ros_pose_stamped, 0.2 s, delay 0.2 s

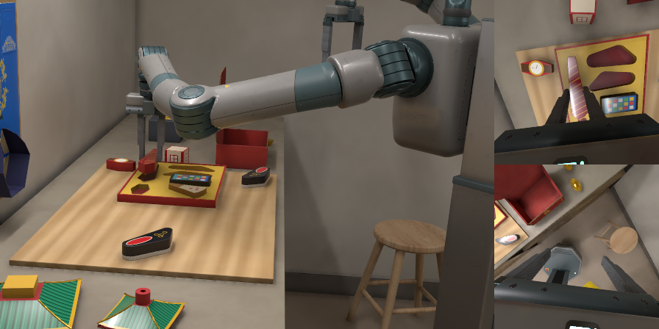R 504 -134 320, 0 0 -100, 0 -100 0, 128. L 627 477 75, 0 0 -100, -71 -70 0, 35. Base. Camera -803 1483 545, 70 -67 -27, -68 -73 5
right_pose: {position: {x: 0.5044, y: -0.1341, z: 0.3203}, orientation: {x: 1.000, y: 0.000, z: -0.001, w: 0.001}}
right_gripper: {position: 0.1280}
left_pose: {position: {x: 0.6269, y: 0.4769, z: 0.0746}, orientation: {x: -0.922, y: 0.387, z: -0.002, w: 0.001}}
left_gripper: {position: 0.0352}
base: {forward: 0.0000, left: 0.0000, turn_left: 0.000}

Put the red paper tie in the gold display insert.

right_pose: {position: {x: 0.5046, y: -0.1340, z: 0.3202}, orientation: {x: 1.000, y: 0.000, z: -0.001, w: 0.001}}
left_pose: {position: {x: 0.6264, y: 0.4794, z: 0.0474}, orientation: {x: -0.924, y: 0.383, z: -0.002, w: 0.000}}
left_gripper: {position: 0.0331}
base: {forward: 0.0001, left: 0.0000, turn_left: 0.000}
